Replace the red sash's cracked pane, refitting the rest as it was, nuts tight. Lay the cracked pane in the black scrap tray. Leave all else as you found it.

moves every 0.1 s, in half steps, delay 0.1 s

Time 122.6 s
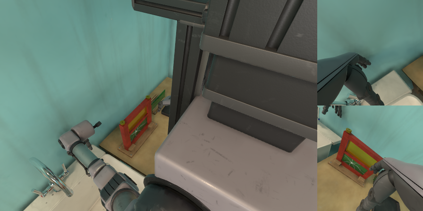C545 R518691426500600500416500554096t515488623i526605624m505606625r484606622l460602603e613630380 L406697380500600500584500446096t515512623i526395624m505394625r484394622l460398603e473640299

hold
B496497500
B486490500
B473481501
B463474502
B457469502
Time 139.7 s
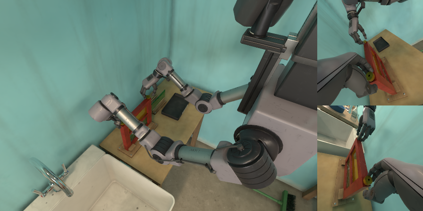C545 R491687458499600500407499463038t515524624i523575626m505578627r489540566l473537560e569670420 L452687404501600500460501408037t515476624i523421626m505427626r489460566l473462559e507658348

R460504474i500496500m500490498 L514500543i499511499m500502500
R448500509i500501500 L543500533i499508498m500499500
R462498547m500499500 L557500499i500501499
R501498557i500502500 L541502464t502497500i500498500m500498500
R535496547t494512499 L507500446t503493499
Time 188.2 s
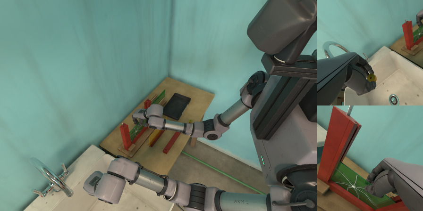C545 R472722433489599508416486552000t515539624i521553625m505552625r489540564l473538558e574688394 L449684318500600500580500439019t515468624i522434625m505434625r488457556l472460551e538670303

R497412501m500480488r500500497
R497406501r500500497l500500498
R497406501r500500497l500500498
R499406502r500501497l500500498
R499408502
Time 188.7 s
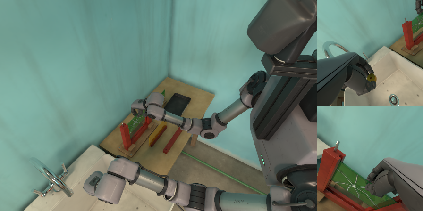C545 R471698433489599508416486552000t514540624i521553624m505552625r489540560l473538555e568685395 L449683318500600500580500439019t515468624i522434625m505434625r488457556l472460551e538670303

R499406502m500480487r500501497l500501498
R497408501
R500410500
R509426501r500501499l500501498
R520450502499502497500
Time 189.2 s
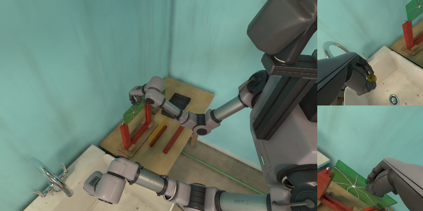C545 R472674433489599509416486552000t514540624i521553625m505552625r488541557l473539553e558678396 L449683318500600500580500439019t515468624i522434625m505434625r488457556l472460551e538670303

R540488503496504495500
R560518506495504492500
R578542510495504490500
R584552516495504490500
R579554531495502490500
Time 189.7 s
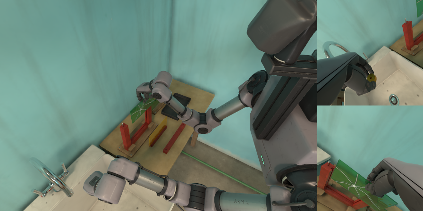C545 R487676435495600505417493555000t514540624i521553625m505552625r488542556l472539551e569684402 L449683318500600500580500439019t515468624i522434625m505434625r488457556l472460551e538670303

R572552551493496489500
R557546572493490489500
R543542587494484487500
R532536594493482489500
R526532600495480490500
